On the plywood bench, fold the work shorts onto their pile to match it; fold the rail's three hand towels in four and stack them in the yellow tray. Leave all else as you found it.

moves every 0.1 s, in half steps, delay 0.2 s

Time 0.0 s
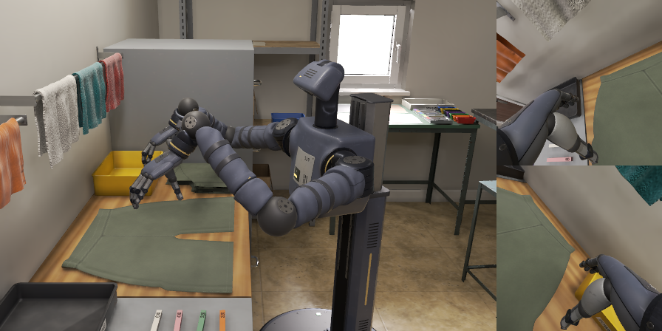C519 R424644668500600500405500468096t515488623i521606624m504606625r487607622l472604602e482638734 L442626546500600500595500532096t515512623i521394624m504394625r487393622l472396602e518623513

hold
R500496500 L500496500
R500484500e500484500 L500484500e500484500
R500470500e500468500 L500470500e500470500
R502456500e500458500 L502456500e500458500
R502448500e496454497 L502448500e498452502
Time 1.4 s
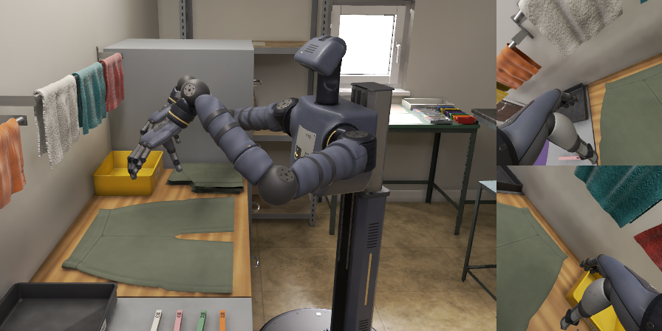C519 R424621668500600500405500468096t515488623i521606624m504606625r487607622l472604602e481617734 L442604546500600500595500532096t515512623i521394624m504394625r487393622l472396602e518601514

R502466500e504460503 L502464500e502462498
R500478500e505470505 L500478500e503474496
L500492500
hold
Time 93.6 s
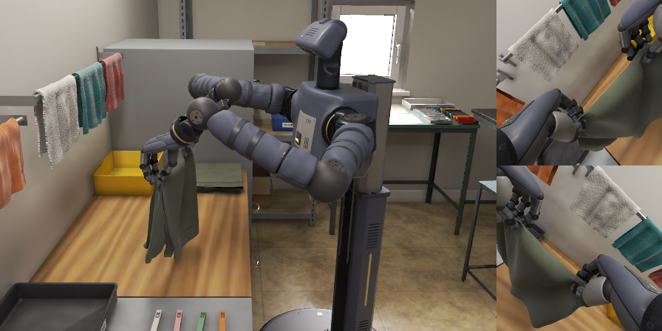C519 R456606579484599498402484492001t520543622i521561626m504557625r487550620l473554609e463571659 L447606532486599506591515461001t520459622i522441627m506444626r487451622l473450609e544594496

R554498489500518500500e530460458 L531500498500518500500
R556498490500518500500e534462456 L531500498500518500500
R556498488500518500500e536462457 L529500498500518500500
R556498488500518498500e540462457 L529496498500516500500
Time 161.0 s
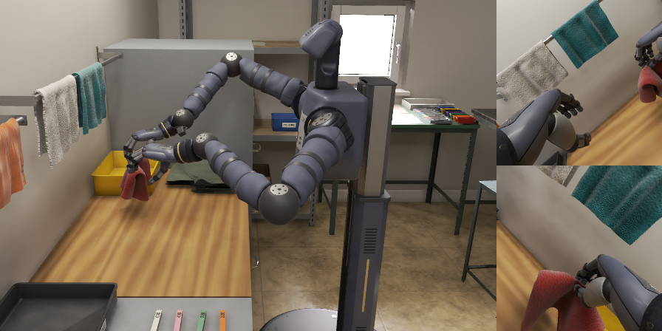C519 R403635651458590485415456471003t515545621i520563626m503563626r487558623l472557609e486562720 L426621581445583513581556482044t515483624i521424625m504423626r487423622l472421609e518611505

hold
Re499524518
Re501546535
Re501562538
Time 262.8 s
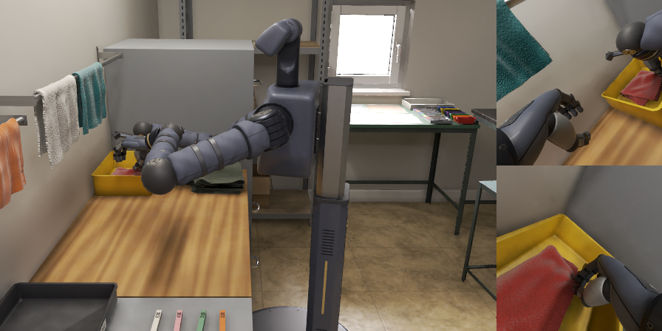C519 R389670729495600499484500599000t516545622i520560625m504558624r487554621l472556610e476638714 L400635646457589519581546464040t515481624i521426625m504426625r487426622l473423610e443611547

R489500507500490500500
R491504507500490500500
R491508505500490500500
R491512505500490500500
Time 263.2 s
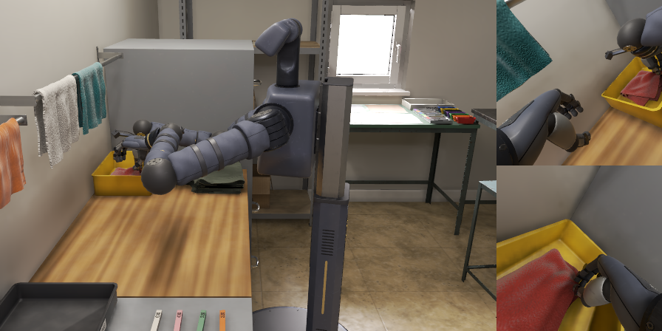C519 R387670730495600499475500597000t516545622i520560625m504558624r487554621l472556610e475637715 L399635646457589519581546464040t515481624i521426625m504426625r487426622l473423610e443611547

R492512501500492500500
R494510501500494500500
R496506499
hold
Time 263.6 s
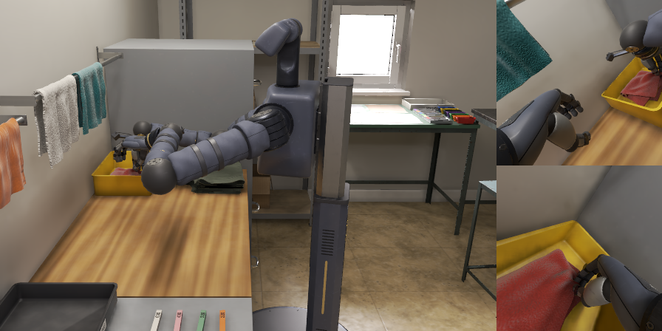C519 R385673731496600498469500595000t516545622i520560625m504558624r487554621l472556610e475637715 L399635646457589519581546464040t515481624i521426625m504426625r487426622l473423610e443611547

hold
R505500495500504502500
R507500491500508502500
R510500483500514500500
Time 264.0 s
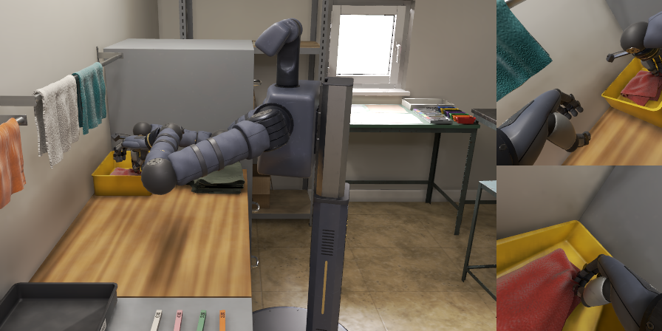C519 R385673731495600498468500595000t516545622i520560625m504558624r487554621l472556610e476637715 L400635646457589519581546464040t515481624i521426625m504426625r487426622l473423610e443611547

R513498480500516500500
R515500478502518500500
R516502476500518500500
R514504472500518500500
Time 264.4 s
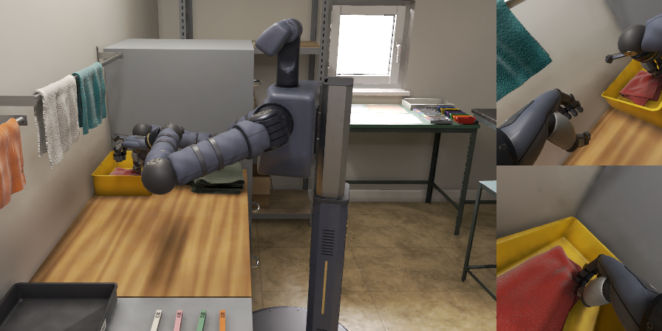C519 R387673727494600499478500598000t516545622i520560625m504558624r487554621l472556610e476638712 L399635646457589519581546464040t515481624i521426625m504426625r487426622l473423610e443611547

R512506473500518500500
R509506481500516498500
R505504491500512498500
Rt501513495i500487496m500496499r500501500l500501500
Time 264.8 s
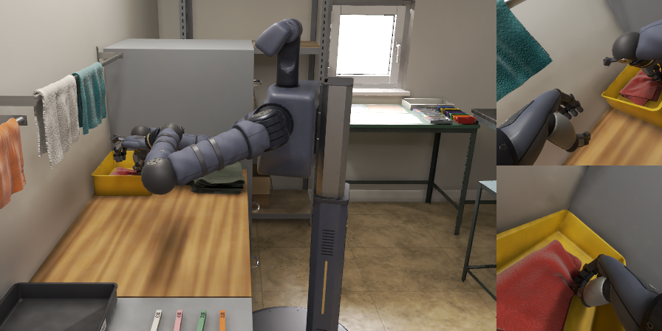C519 R390674722494600500491500600000t516545622i520560625m504558624r487554621l472556610e475638708 L400635646457589519581546464040t515481624i521426625m504426625r487426622l473423610e443611547

R502500502t500499500i501495499m499500500r500505500l500505500
R501498506t499489503i501500500m500503501r500507500l500506500
R501500506t499487502i501501499m500504500r500507500l500506500
R499500506t499485502i500505500m500506500r500506500l500506500
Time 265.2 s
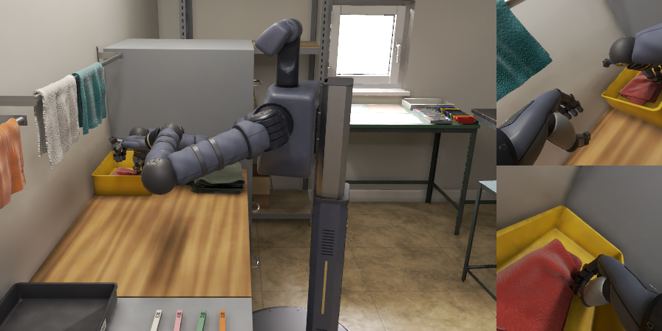C519 R391674722495600500495499600001t516543622i521560626m504558625r487557621l472559610e474638707 L400635646457589519581546464040t515481624i521426625m504426625r487426622l473423610e443611547

R499498508t500492501i500504500m500503500r500503500l500504500
R501496508t500495500i500504500m500503500r500504500l500504500
R501494508t500499500i500502500
R501488508
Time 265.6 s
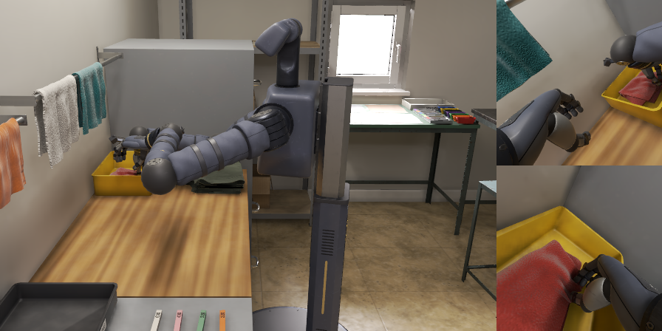C519 R391674723495600500495499600020t515529625i521563625m504564625r487563621l472566610e474638708 L399635646457589519581546464040t515481624i521426625m504426625r487426622l473423610e443611547

R501480508
R503474508
R503472510
R503474508
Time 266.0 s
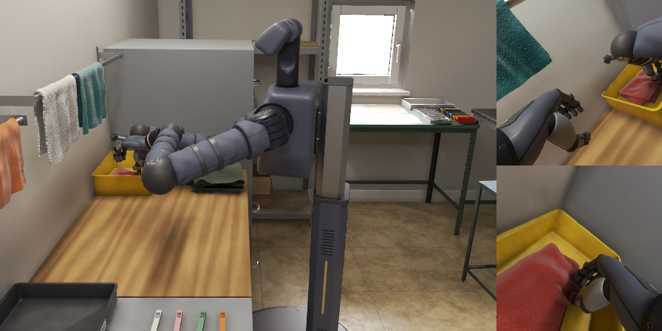C519 R391671725495600500495500600022t515528625i521565625m504565625r487566621l473567610e474637709 L399635646457589519581546464040t515481624i521426625m504426625r487426622l473423610e443611547

R503480506
hold
hold
hold
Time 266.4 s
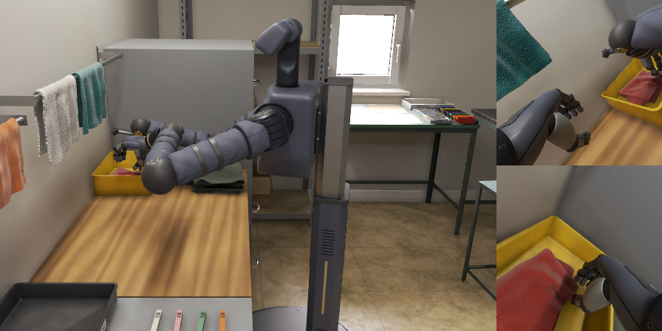C519 R391666726495600500495499600022t515528625i521565625m504565625r487566621l473567610e474636711 L399635646457589519581546464040t515481624i521426625m504426625r487426622l473423610e443611547

hold
hold
hold
R500500498
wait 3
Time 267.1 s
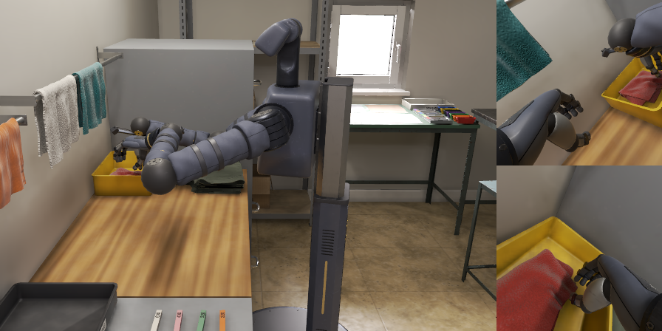C519 R391666726495600500495499600022t515528625i521565625m504565625r487566621l473567610e474636710 L399635646457589519581546464040t515481624i521426625m504426625r487426622l473423610e443611547

R504504503
R508508503
R510514503502498498500
R512518504503496496500
R510520503503496496500
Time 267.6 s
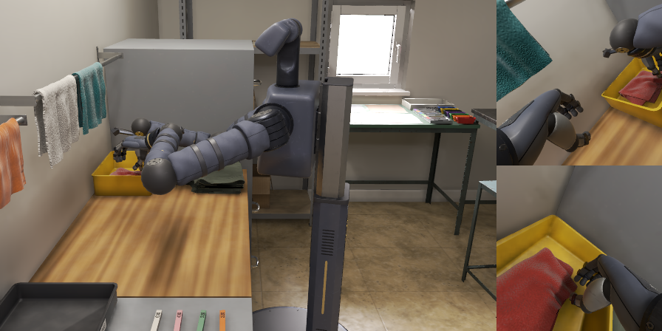C519 R393668727495600501494499600022t515528625i521565625m504565625r487566621l473567610e475638711 L399635646457589519581546464040t515481624i521426625m504426625r487426622l473423610e443611547

R508522503502498498500
R504522503502498498500
R502522500
R500518500
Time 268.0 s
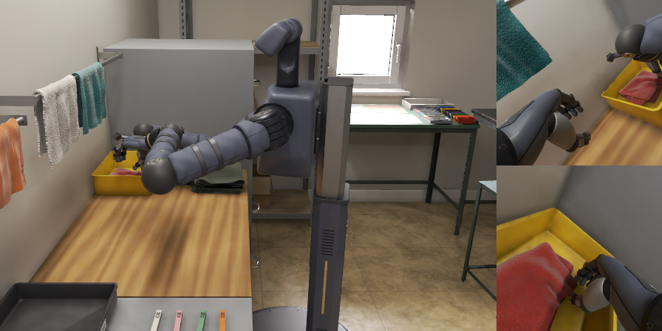C519 R394672727497600502492498600022t515528625i521565625m504565625r487566621l473567610e476640711 L399635646457589519581546464040t515481624i521426625m504426625r487426622l473423610e443611547

R500514500
hold
hold
hold
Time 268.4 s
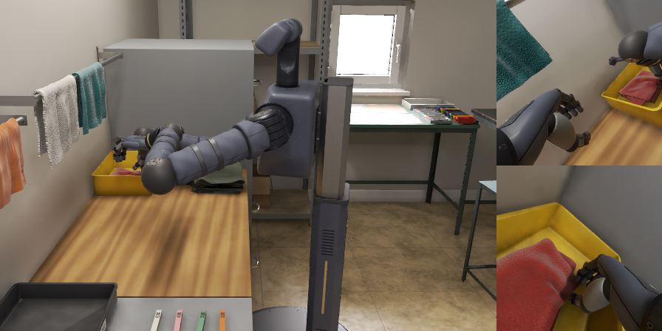C519 R394675727498600503492497600022t515528625i521565625m504565625r487566621l473567610e477641711 L399635646457589519581546464040t515481624i521426625m504426625r487426622l473423610e443611547

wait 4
R500502500
hold
hold
hold
R499500504
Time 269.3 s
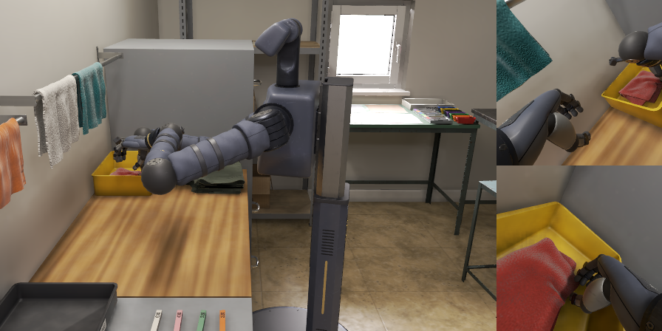C519 R394676727497600503492497600022t515528625i521565625m504565625r487566621l473567610e477641711 L399635646457589519581546464040t515481624i521426625m504426625r487426622l473423610e443611547

R499500508
R499500510
R499500510
R499500510
R499500510
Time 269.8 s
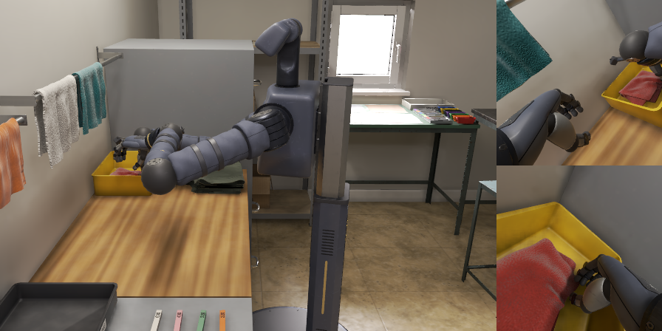C519 R394676729498600502492497600022t515528625i521565625m504565625r487566621l473567610e477640711 L399635646457589519581546464040t515481624i521426625m504426625r487426622l473423610e443611547

R499502510
R499502510
R499500510
R499500508
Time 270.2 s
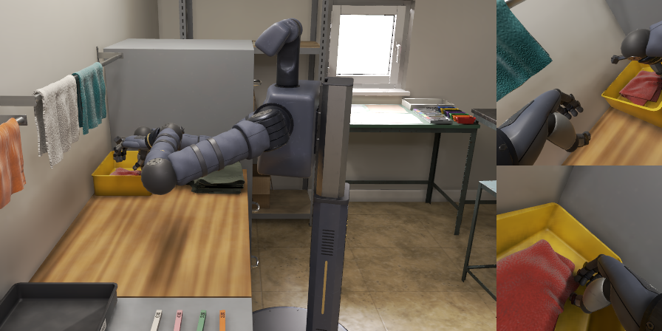C519 R394676731497600502492497600022t515528625i521565625m504565625r487566621l473567610e477640712 L399635646457589519581546464040t515481624i521426625m504426625r487426622l473423610e443611547

R499502508
R499502510
R499500510
R499498510
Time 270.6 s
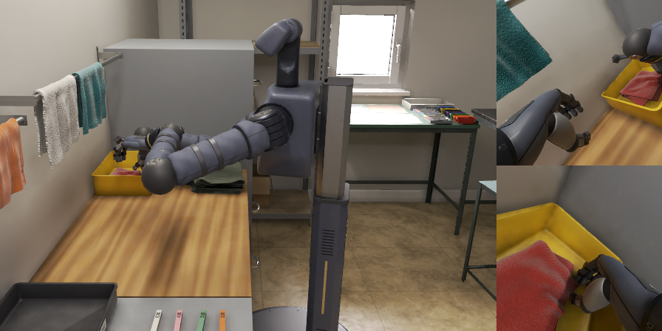C519 R393676733498600502492497600022t515528625i521565625m504565625r487566621l473567610e477639713 L399635646457589519581546464040t515481624i521426625m504426625r487426622l473423610e443611547

R499500510
R499502510
R501502510
R501500510
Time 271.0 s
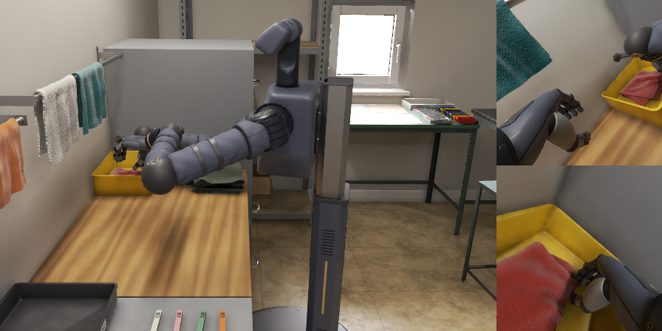C519 R393676735498600502492497600022t515528625i521565625m504565625r487566621l473567610e477639714 L400635646457589519581546464040t515481624i521426625m504426625r487426622l473423610e443611547

hold
hold
hold
R500490500
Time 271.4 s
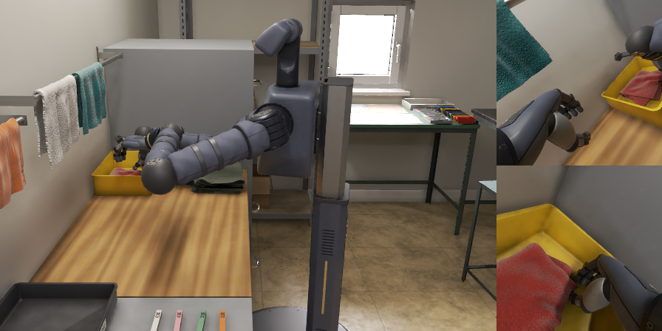C519 R393676736498600502492497600022t515528625i521565625m504565625r487566621l473567610e477639714 L399635646457589519581546464040t515481624i521426625m504426625r487426622l473423610e443611547

R498480500
R496472499
R494474497
R487484494502498500500
R479496489502496498500
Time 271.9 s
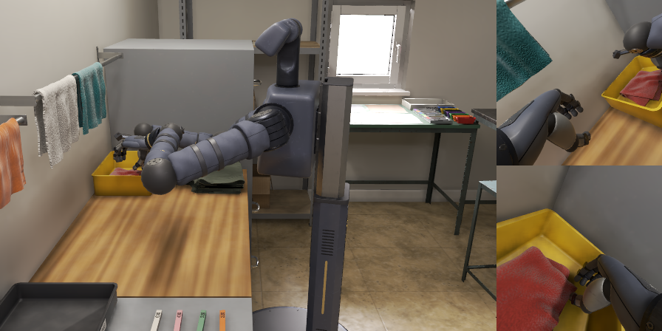C519 R392672736497600502492497600022t515528625i521565625m504565625r487566621l473567610e476637715 L400635646457589519581546464040t515481624i521426625m504426625r487426622l473423610e443611547

R474504484502496498500
R475506480502496500500
R483506475
R494506471500498500500
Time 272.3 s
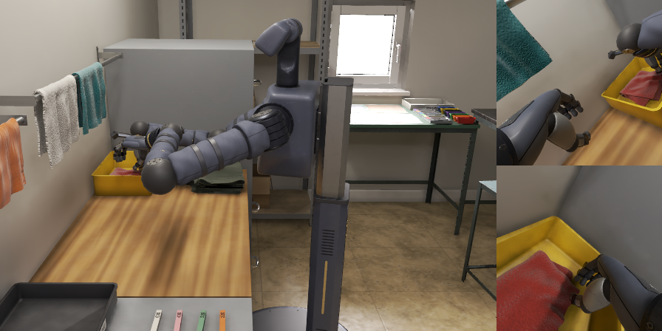C519 R388671734498600504490496599022t515528625i521565625m504565625r487566621l473567610e472633711 L399635646457589519581546464040t515481624i521426625m504426625r487426622l473423610e443611547

R499504467
R501502468
R501502468
R502500468
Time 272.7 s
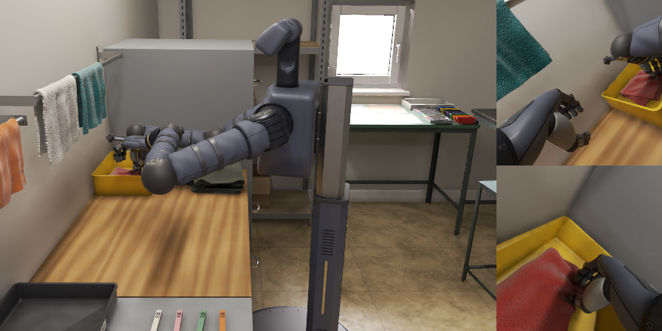C519 R386673728498600504488496599022t515528625i521565625m504565625r487566621l473567610e471633707 L400635646457589519581546464040t515481624i521426625m504426625r487426622l473423610e443611547

R502500468
R503500466
R502500468
R502500468e497498494
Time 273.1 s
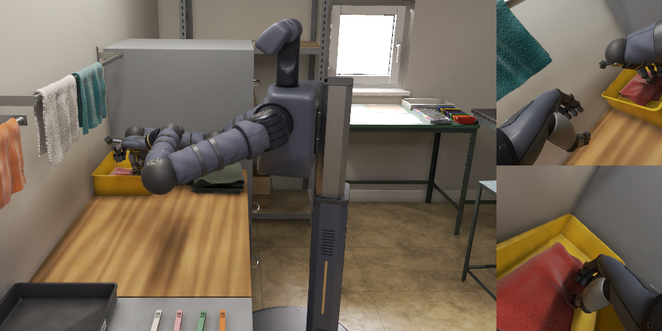C519 R387673721498600504488496599022t515528625i521565625m504565625r487566621l473567610e471634704 L399635646457589519581546464040t515481624i521426625m504426625r487426622l473423610e443611547

R501500468e496494499
R501500468e494490501
R502500468e494490499
R502498470e494490499
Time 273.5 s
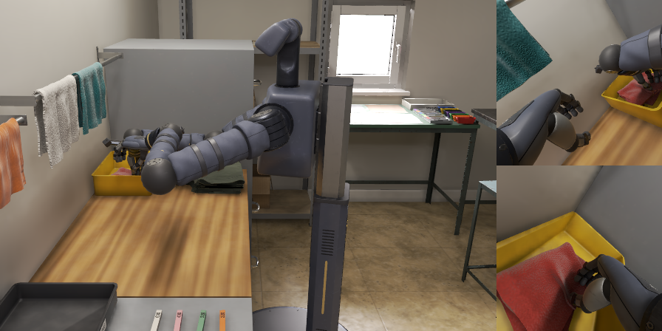C519 R387673714498600504488496599022t515528624i521565625m504565625r487566621l473567610e470633703 L399635646457589519581546464040t515481624i521426625m504426625r487426622l473423610e443611547

R502500474e494492499
R501498482t500499500i500501500m500501500r500501500l500501500e496494499
R498480488500494500500
R495458489502484502500t500498500i500502500m500502500r500502500l500502500
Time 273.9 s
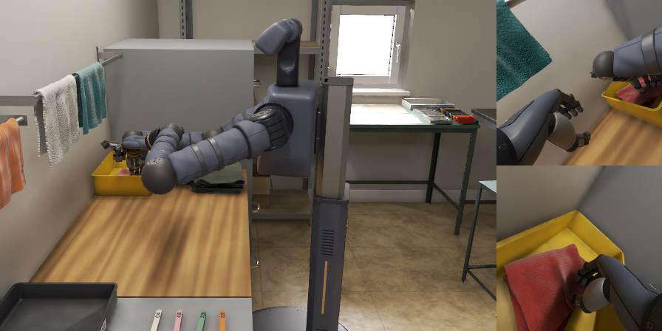C519 R387673708498600504488496599022t515528624i521565625m504565625r487566621l473567610e469632703 L400635646457589519581546464040t515481624i521426625m504426625r487426622l473423610e443611547

R498438488504476503500t500498500m500502500
R498430484505470505500t500497500i500503500m500503500r500503500l500503500
R499432482507466505500r500502500
R501442482507466505500t500497500i500503500m500503500r500503500l500503500
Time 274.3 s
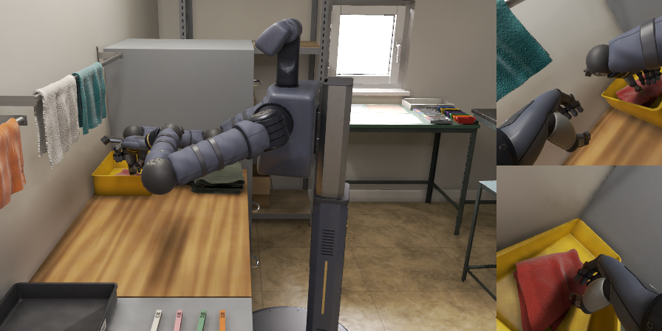C519 R387663705496600506476494597026t515527624i521567625m504567625r487568621l473569610e470631706 L399635646457589519581546464040t515481624i521426625m504426625r487426622l473423610e443611547

R503450482507466505500
R503458482507468505500t500498500i500502500m500502500r500502500l500502500
R502472486506474503500e505498525
R501484490504482503500
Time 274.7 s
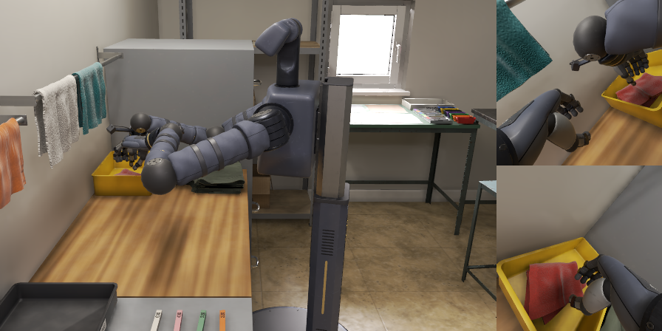C519 R386651701490599510453487587032t515524624i521570625m504570625r487571621l473572610e471632712 L399635646457589519581546464040t515481624i521426625m504426625r487426622l473423610e443611547

R499492494502490502500
hold
hold
hold
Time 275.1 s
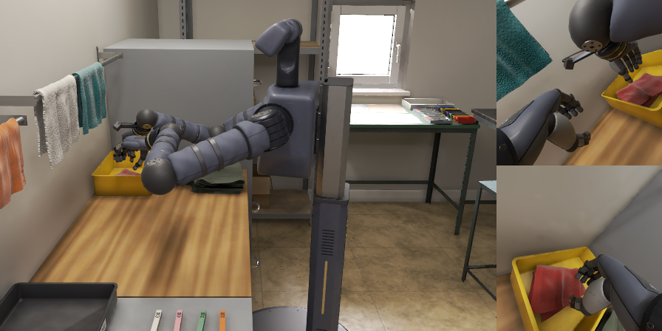C519 R386648699487599511443484581033t515523624i521571625m504571625r487572622l473573610e472632714 L399635646457589519581546464040t515481624i521426625m504426625r487426622l473423610e443611547

R498502514498494498500
R496504532498486498500
R493508550497480495500
R494514560497474494500
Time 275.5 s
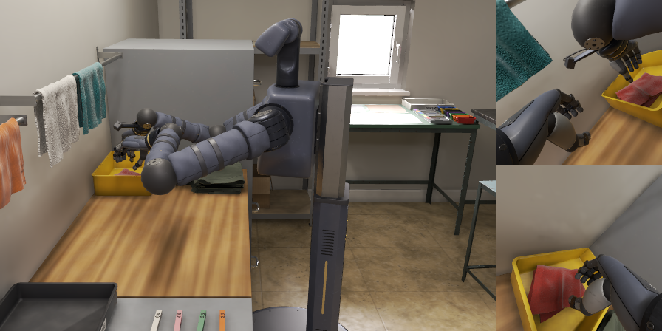C519 R386648702487599509439485578033t515523624i521571625m504571625r487572622l473573610e473632717 L399635646457589519581546464040t515481624i521426625m504426625r487426622l473423610e443611547

R495518564497470494500
R497522562497470495500
R498524558497472494500
R500530559497472492500
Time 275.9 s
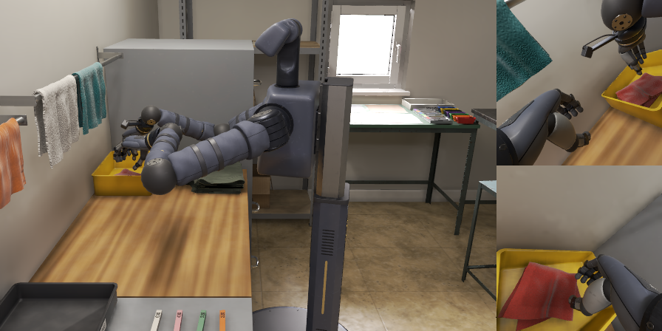C519 R385652715491599505424490564033t515523624i521571625m504571625r487572622l473573610e478633728 L399635646457589519581546464040t515481624i521426625m504426625r487426622l473423610e443611547

R504536559495472491500
R506542555495474489500
R509550540497480492500e522500527
R509556523497486494500
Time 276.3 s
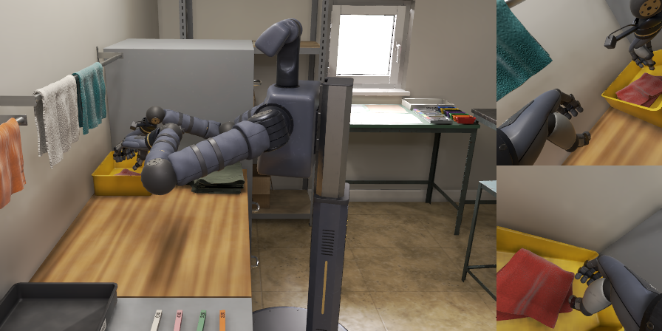C519 R385659727497600501412497547033t515523624i521571625m504571625r487572622l473573610e484633736 L399635646457589519581546464040t515481624i521426625m504426625r487426622l473423610e443611547

R509550509499492496500
R506538503
R504522501
hold
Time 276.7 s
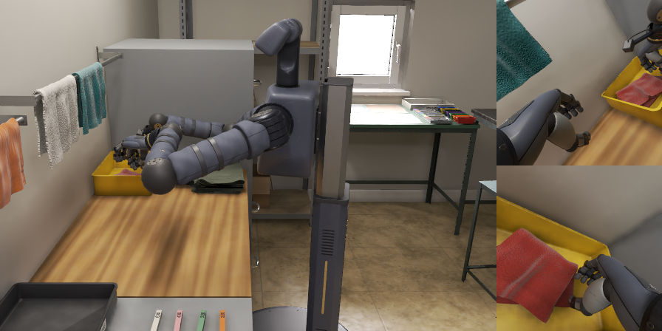C519 R387670730501600500409501541033t515523624i521571625m504571625r487572622l473573610e487635738 L399635646457589519581546464040t515481624i521426625m504426625r487426622l473423610e443611547

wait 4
R500498500
hold
hold
hold
R498508498
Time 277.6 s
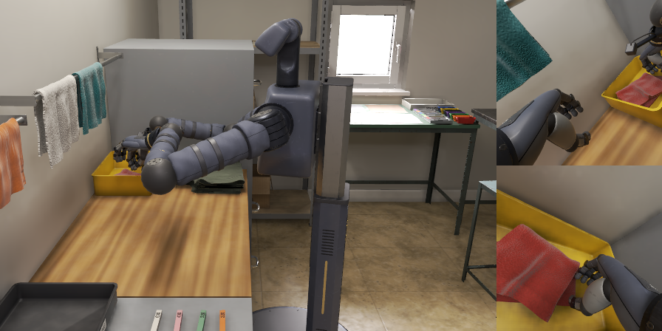C519 R387670730500600500409501541033t515523624i521571625m504571625r487572622l473573610e488635738 L399635646457589519581546464040t515481624i521426625m504426625r487426622l473423610e443611547

R496518497
R497524495
R499522496
hold
R500504500
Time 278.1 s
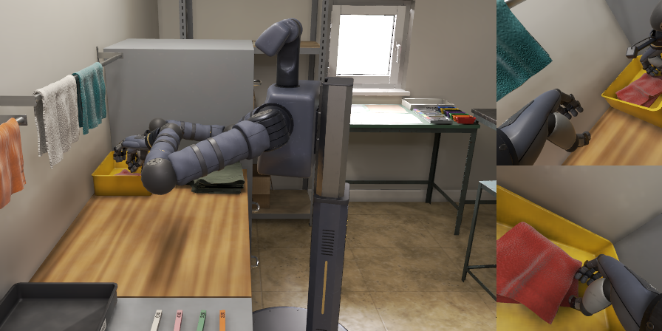C519 R387674729501600500409501541033t515523624i521571625m504571625r487572622l473573610e487637736 L399635646457589519581546464040t515481624i521426625m504426625r487426622l473423610e443611547

hold
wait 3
R500502500
R500504500
hold
